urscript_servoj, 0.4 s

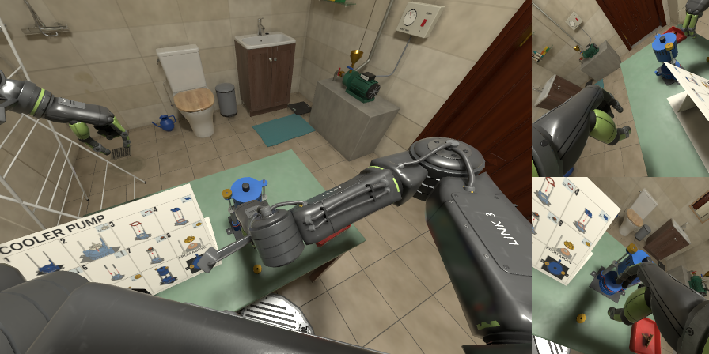R joints 86 5 -99 131 44 -87 93, 278 95 206, 0 -1 -100, 81 58 0, 48, tips 15 15 125, 24 79 126, 6 78 125, -10 40 66, -21 39 59. L joints 129 95 -111 93 114 -81 -43, 384 481 337, 0 0 -100, -72 70 -1, 17, tips 15 -24 124, 15 -70 125, 7 -43 74, -10 -41 67, -21 -39 60. Torso joints 454. Base. Head 11 50. Camera 97 19 659, 63 12 -77, 19 -98 0
servoj([1.5064, 0.0855, -1.7286, 2.2788, 0.7695, -1.5159, 1.6239]) # right
rq_move(127) # right
set_thumb([0.015, 0.015, 0.125]) # right
set_index([0.024, 0.079, 0.126]) # right
set_middle([0.006, 0.078, 0.125]) # right
set_ring([-0.010, 0.040, 0.066]) # right
set_little([-0.021, 0.039, 0.059]) # right
servoj([2.2552, 1.6503, -1.9366, 1.6266, 1.9850, -1.4134, -0.7515]) # left
rq_move(209) # left
set_thumb([0.015, -0.024, 0.124]) # left
set_index([0.015, -0.070, 0.125]) # left
set_middle([0.007, -0.043, 0.074]) # left
set_ring([-0.010, -0.041, 0.067]) # left
set_little([-0.021, -0.039, 0.060]) # left
set_torso([0.454])
set_base([0.000, 0.000, 0.0000])
set_head([0.1956, 0.8730])

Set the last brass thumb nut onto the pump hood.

servoj([1.3373, 0.1303, -1.9889, 2.2836, 0.4533, -1.4685, 1.7075]) # right
set_ring([-0.010, 0.041, 0.066]) # right
servoj([2.2564, 1.6490, -1.9348, 1.6250, 1.9854, -1.4160, -0.7507]) # left
set_little([-0.022, -0.039, 0.059]) # left
set_torso([0.453])
set_base([0.000, 0.000, -0.0001])
set_head([0.1938, 0.8727])
